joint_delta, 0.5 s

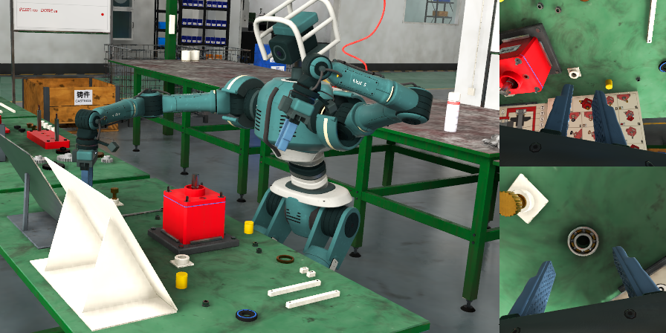R joints 85 42 -88 60 -93 86 -120, 585 -349 77, 1 0 -100, 66 75 0, 68. L joints 137 67 -114 98 113 -86 -6, 464 334 320, 28 -22 -94, 60 80 -1, 24. Torso joints 351. Base. Camera 1729 1441 654, -70 -67 -23, -70 71 6

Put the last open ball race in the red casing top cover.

R456491494488490452495494 L500500500500500500500500 B500500500
